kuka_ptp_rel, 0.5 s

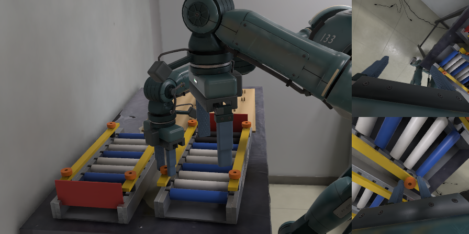R joints 84 -22 -89 36 -95 87 -170, 508 145 98, 0 0 -100, -73 68 0, 35. L joints 132 83 -104 101 -79 116 -139, 355 459 310, -1 0 -100, 35 -93 0, 110. Torso joints 326. Base. Camera 294 1087 590, 18 -92 -35, -98 -17 -6

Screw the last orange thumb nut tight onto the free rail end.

R: PTP_REL {A1 -0.57, A2 -0.20, A3 1.22, A4 -0.32, A5 -1.58, A6 0.41, A7 46.23}
R: GRIP(21.0)
L: PTP_REL {A1 -0.06, A2 0.08, A3 -0.04, A4 0.06, A5 -0.05, A6 -0.09, A7 -0.04}
